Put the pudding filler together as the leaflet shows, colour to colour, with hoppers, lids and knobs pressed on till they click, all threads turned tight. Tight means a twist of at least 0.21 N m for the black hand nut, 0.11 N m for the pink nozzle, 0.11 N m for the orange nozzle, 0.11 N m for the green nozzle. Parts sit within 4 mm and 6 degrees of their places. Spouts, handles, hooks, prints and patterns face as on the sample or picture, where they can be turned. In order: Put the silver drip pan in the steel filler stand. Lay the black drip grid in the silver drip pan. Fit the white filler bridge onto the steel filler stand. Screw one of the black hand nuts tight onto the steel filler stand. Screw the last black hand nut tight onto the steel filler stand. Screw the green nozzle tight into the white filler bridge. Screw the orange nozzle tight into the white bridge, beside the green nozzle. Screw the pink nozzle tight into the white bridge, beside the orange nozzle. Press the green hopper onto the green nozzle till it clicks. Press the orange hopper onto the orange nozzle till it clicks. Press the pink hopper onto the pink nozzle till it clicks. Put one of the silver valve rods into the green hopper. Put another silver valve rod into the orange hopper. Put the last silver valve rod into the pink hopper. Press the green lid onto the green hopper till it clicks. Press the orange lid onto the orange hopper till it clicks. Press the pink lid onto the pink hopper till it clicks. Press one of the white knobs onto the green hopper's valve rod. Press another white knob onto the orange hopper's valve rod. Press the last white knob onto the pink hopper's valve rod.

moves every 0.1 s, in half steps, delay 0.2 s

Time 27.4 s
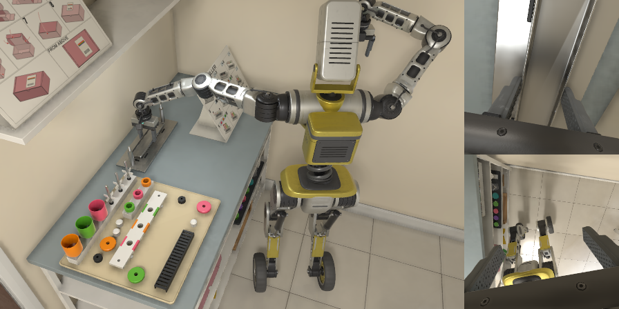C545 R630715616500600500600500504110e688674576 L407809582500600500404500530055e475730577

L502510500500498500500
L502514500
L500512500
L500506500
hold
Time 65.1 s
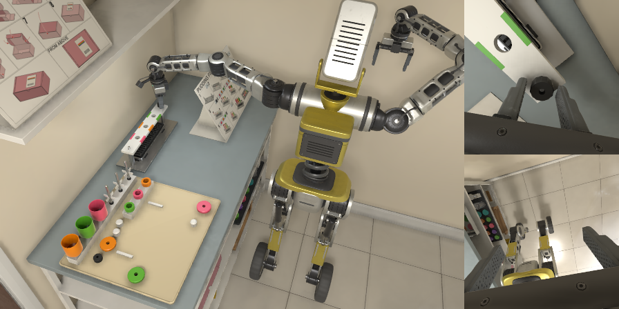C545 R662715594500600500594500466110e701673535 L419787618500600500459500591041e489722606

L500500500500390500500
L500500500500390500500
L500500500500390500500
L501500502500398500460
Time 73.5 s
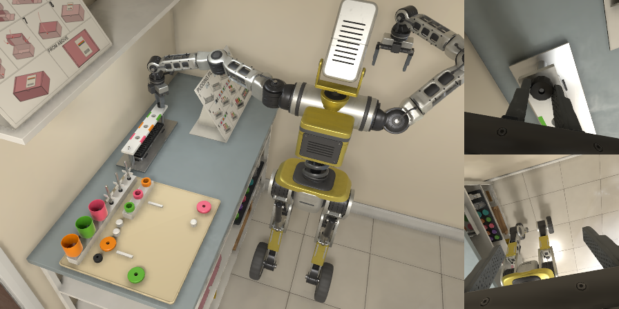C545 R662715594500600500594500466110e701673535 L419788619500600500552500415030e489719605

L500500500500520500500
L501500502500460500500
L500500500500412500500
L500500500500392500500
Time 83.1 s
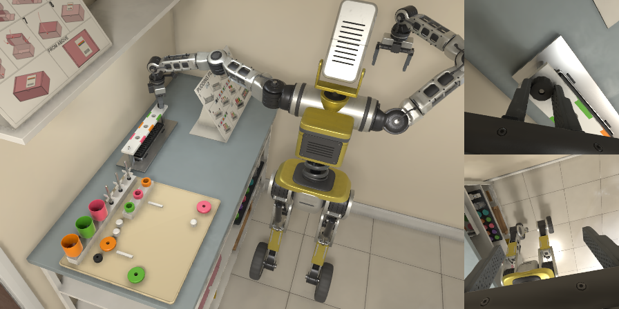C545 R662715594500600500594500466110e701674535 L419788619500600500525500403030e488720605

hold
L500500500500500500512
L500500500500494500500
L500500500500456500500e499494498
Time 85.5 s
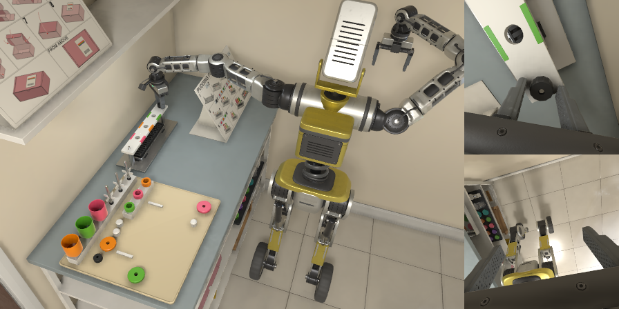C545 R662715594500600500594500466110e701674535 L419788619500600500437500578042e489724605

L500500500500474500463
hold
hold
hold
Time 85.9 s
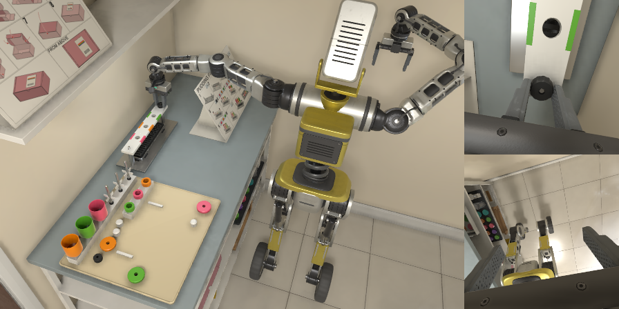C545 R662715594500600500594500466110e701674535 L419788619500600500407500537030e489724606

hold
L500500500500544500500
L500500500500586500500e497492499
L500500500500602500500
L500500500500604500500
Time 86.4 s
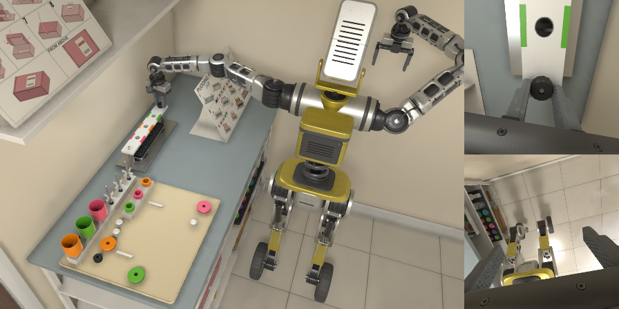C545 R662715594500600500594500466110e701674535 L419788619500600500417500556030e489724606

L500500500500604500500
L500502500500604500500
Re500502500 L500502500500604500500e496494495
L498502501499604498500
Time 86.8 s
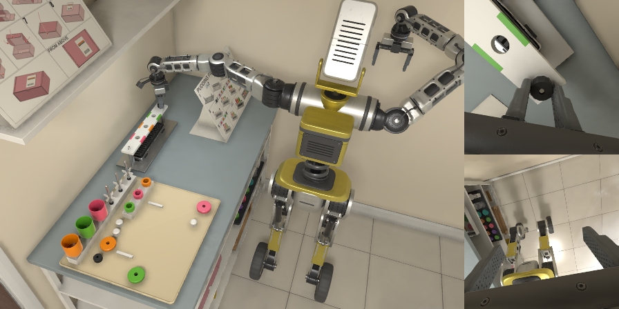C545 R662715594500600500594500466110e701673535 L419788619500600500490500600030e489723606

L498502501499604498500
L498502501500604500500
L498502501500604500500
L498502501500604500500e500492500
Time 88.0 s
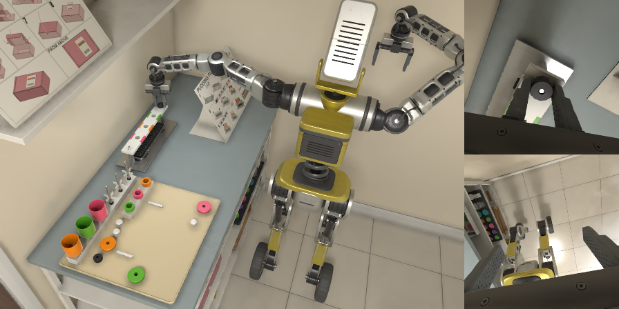C545 R662715594500600500594500466110e701674535 L419788618500600500600500494030e489721605

L501500502500526500500
L501500502500536500500
L501500502500542500500
Re500500500 L501500502500542500500e497492497
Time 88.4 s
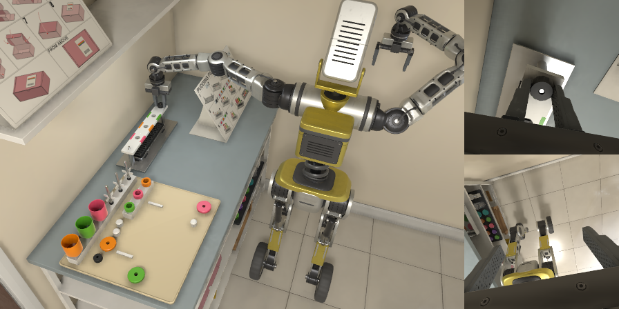C545 R662715594500600500594500466110e701674535 L419788618500600500597500477030e489721605

L501500502500542500500
L501500502502542499500
L501500502501544497500
L501500502499542498500
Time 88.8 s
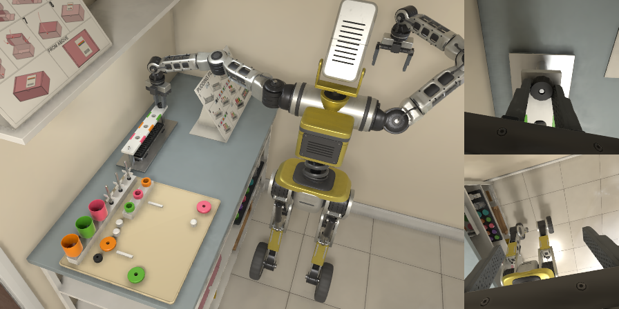C545 R662715594500600500594500466110e701674535 L419788618499600500586500448030e489720605

L501500502500530500500
L501500502500520500500
L501500502500516500500
L501500502500514500500
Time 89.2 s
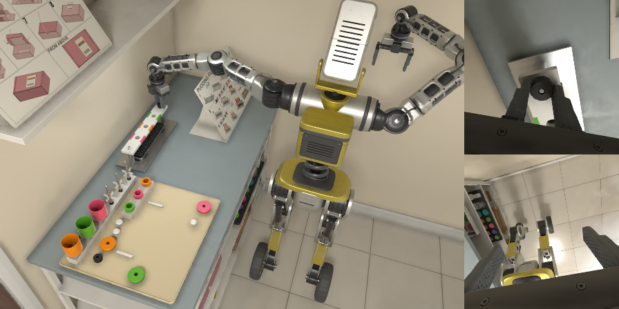C545 R662715594500600500594500466110e701674535 L419788618500600500569500428030e489720605

L501500502500512500500
L501500502500516500500
L501500502500526500500
L501500502500536500500
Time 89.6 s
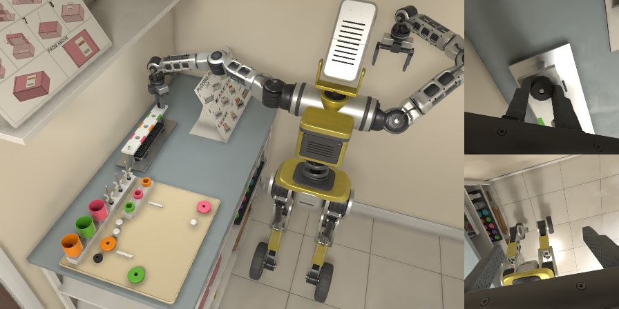C545 R662715594500600500594500466110e701674535 L419788618500600500559500419030e489720605

L501500502500542500500
L501500502500542500500
L501500502500542500500e497492497
L501500502500540500500
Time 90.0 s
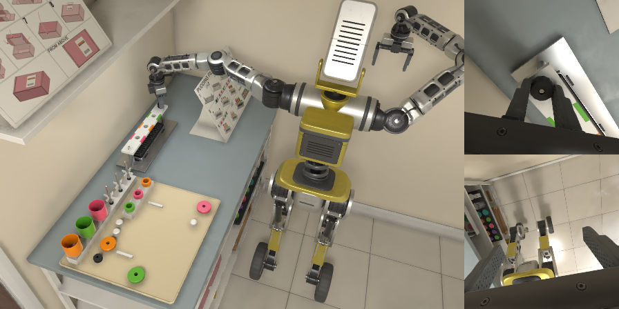C545 R662715594500600500594500466110e701674535 L419788618500600500537500407030e489720605

L500500500500524500500
hold
hold
L501500502500502500512
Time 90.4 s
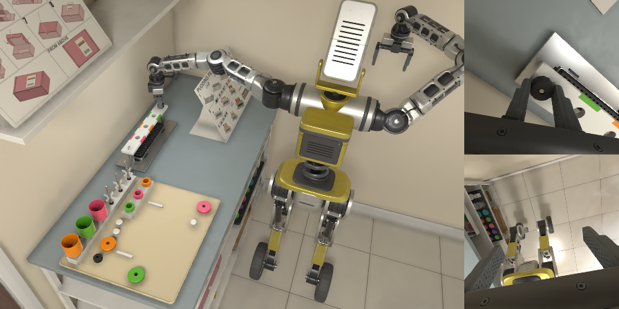C545 R662715594500600500594500466110e701674535 L419788619500600500515500401030e488719605

L501500502500496500500
L500500500500456500500
L499500498500414500500
L499500498500394500500
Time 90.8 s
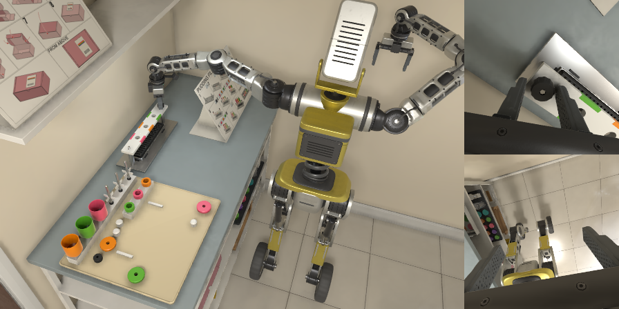C545 R662715594500600500594500466110e701674535 L419788619500600500528501404042e488719605

L500500500499388498500e501502497
L502500499499388498500
L499502498500388500500
L500500500500388500500
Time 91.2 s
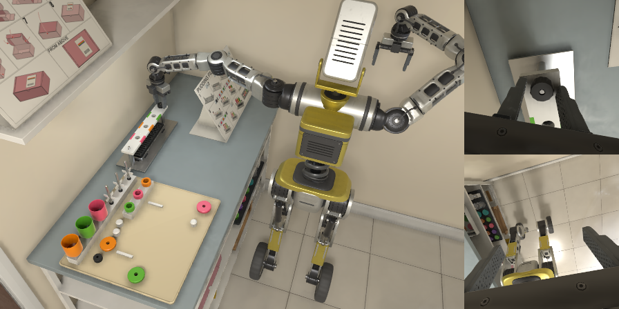C545 R662715594500600500594500466110e701673535 L419788619500600500584500445042e489720605

L500500500500396500460
L500500500500434500460
L500500500500474500469
hold
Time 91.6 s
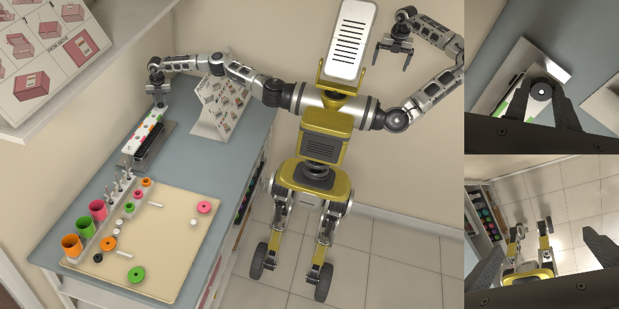C545 R662715594500600500594500466110e701673535 L419788619500600500597500522030e489722605

hold
L500500500500518500500e497492499
L500500500500538500500
L500500500500544500500
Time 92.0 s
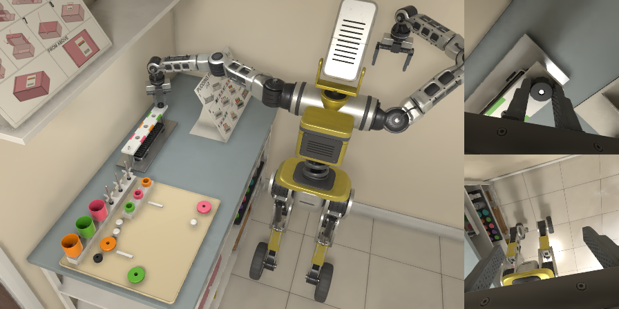C545 R662715594500600500594500466110e701673535 L419788619500600500598500520030e489721605

L500500500500544500500
L500500500500544500500
L500500500500544500500
L500500500500546500500
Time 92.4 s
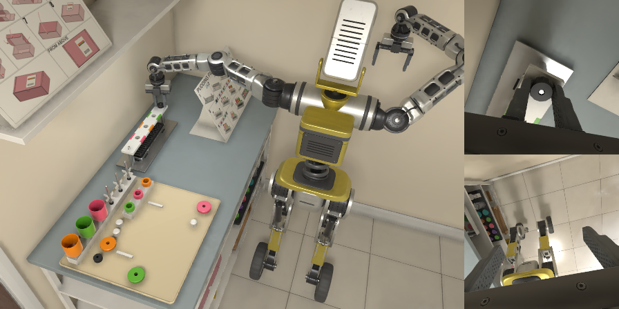C545 R662715594500600500594500466110e701673535 L419788619500600500599500487030e489721605

L500500500500546500500
L500500500500546500500
Re500502500 L500500500500544500500e499492498
L500500500500500500500
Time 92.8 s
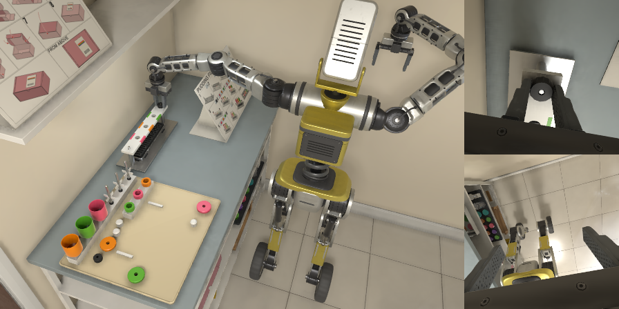C545 R662715594500600500594500466110e701673535 L419788619500600500590500456030e489721605

hold
hold
hold
hold
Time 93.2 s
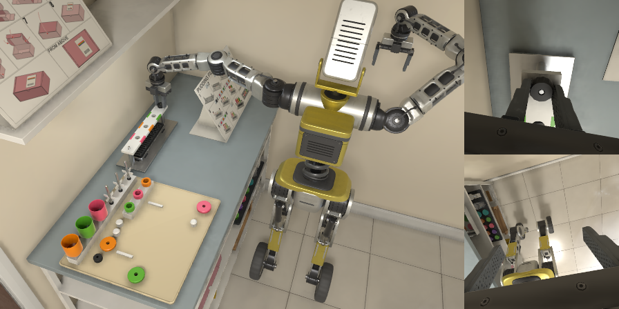C545 R662715594500600500594500466110e701673535 L419788619500600500589500455030e489720605

L500500500500498500512
hold
L500496500
L499474498500498500500
L500454494500492500508
L500448474500462500500
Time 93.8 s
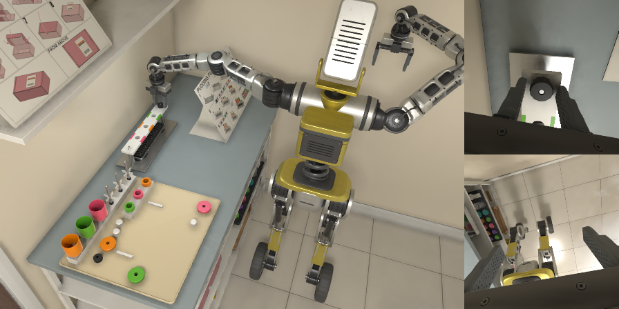C545 R662715594500600500594500466110e701673535 L419788619500600500590500456042e489720605

L499454451500430500500
L498472436500412500500
L496492432500406500500
L496504432499406498500
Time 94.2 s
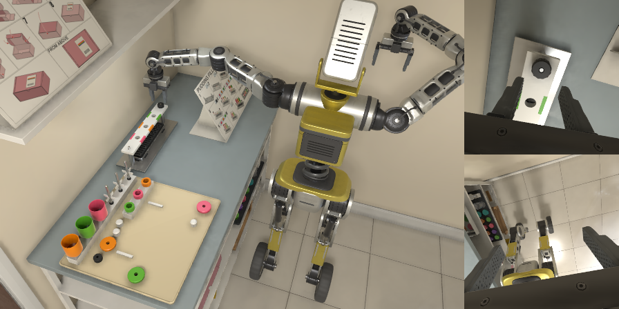C545 R662715594500600500594500466110e701673535 L419778613500600500598500482050e490716607

L495506431499404498500
L497504430500404500500
L498502432500404500500
L496504432500404500500e488500486
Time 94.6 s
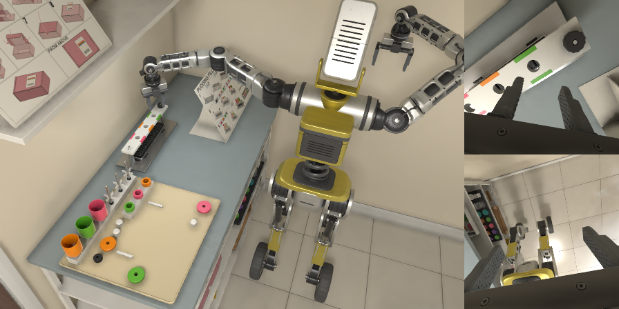C545 R662715594500600500594500466110e701673535 L418777598500600500586500552050e489716606

L496504432498404501500e485500484
L498504432500406500500e484504483
L498504432500404500500e483502479
L496504432500404500500
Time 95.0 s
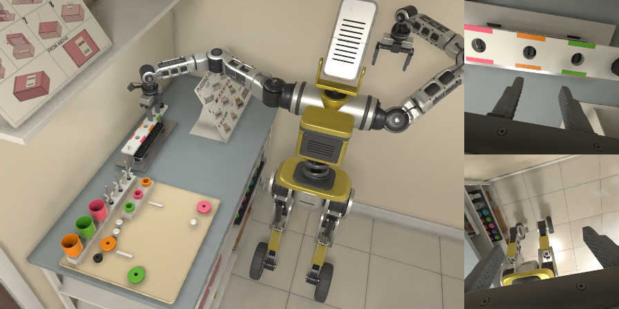C545 R662715594500600500594500466110e701673535 L417778581500600500521500598050e486717602

L496502432499404498500
L497502430499404498500
L498504432500404500500
L496504432500404500500
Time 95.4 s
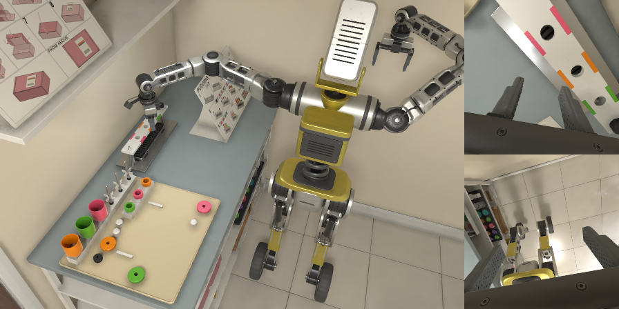C545 R662715594500600500594500466110e701673535 L417779566500600500451500587050e481718596

L496502432498404501500
L498502432498404501500
L498504432500404500500
L496504432500404500500
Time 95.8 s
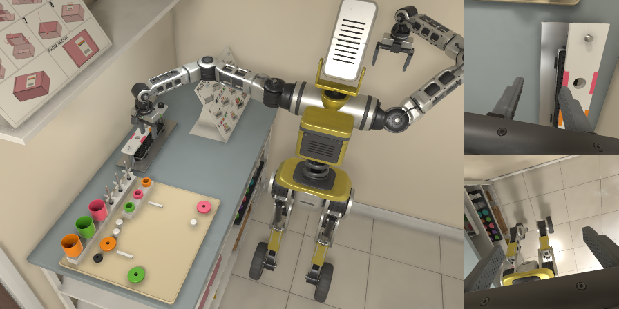C545 R662715594500600500594500466110e701673535 L416779553500600500408500540050e478719590

L496504432500406500500
L496504432500404500500
L496502432498404501500
L498502432498404501500
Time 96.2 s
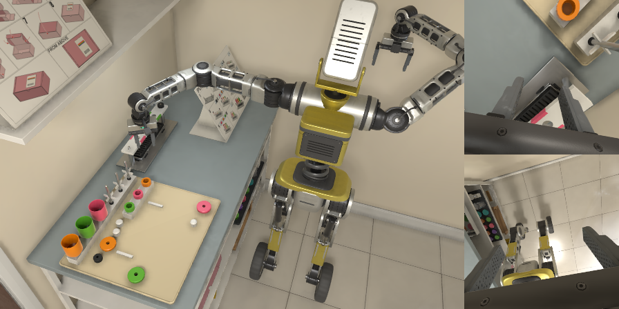C545 R662715594500600500594500466110e701673535 L415780538500600500405500470050e473720581

L498504432500404500500
L496504432500404500500
L496504432498404501500
L496504432498404501500
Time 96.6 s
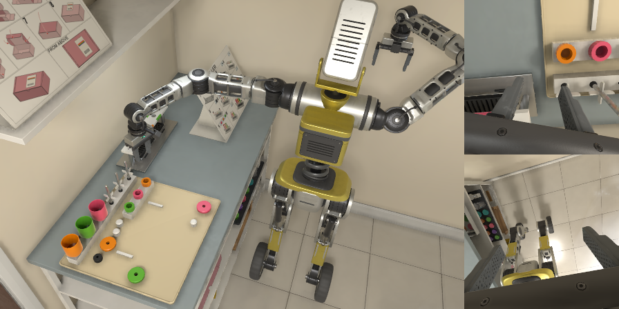C545 R662715594500600500594500466110e701673535 L415781521501600500457500410050e469722566

L498502436500410500500
L499502449501430502500
L499502466498452501500
L498500484500474500500
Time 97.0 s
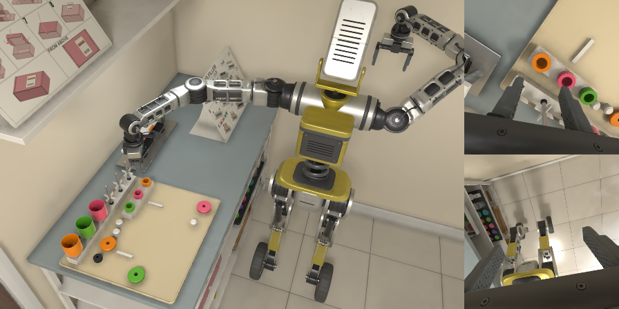C545 R662715594500600500594500466110e701673535 L414781507501600500524500403050e468723553

hold
L500500500
hold
hold
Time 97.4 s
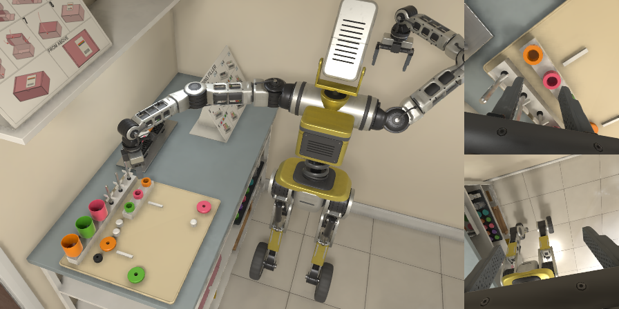C545 R662715594500600500594500466110e701673535 L414782503500600500540500408050e468723551

B494500500
B484500500
B472500500
B462500500
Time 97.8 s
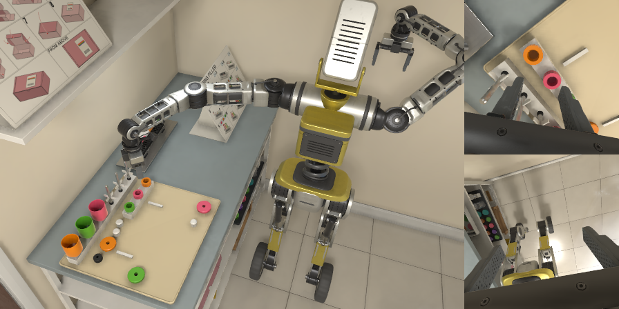C545 R662716594500600500594500466110e701673535 L414781503500600500539500408050e468723550

B453500500
B445500500
B439500500
B436500500
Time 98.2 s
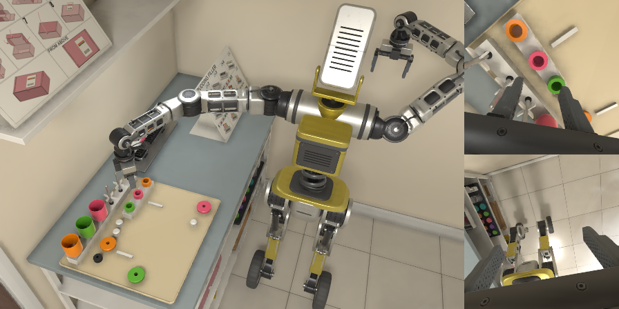C545 R655715577500600500594500466110e694673514 L407781486500600500539500408050e460723530

B435500500
B436500500
B438500500
B442500500
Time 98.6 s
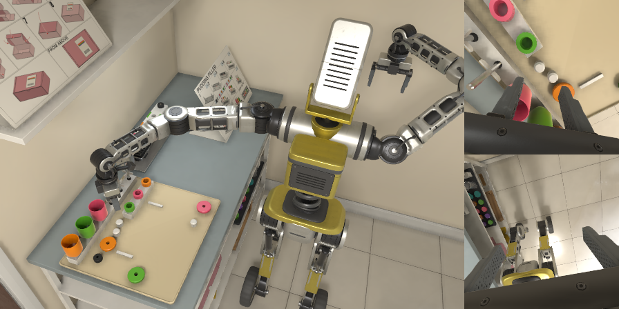C545 R647715553500600500594500466110e686673494 L399782462500600500539500408050e453723509

B449500500
B458500500
B467500500
B477500500
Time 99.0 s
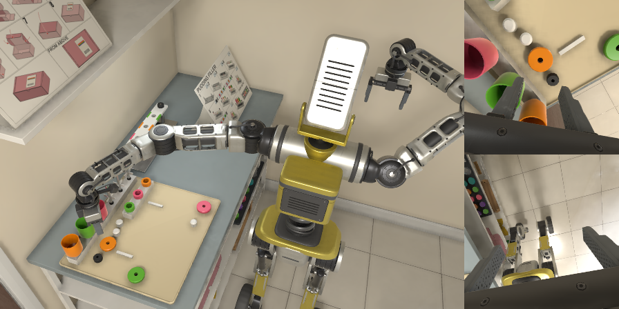C545 R638715528500600500594500466110e678673470 L390782438500600501539500408050e444723485

B489500500
hold
L502498504498500501500
hold
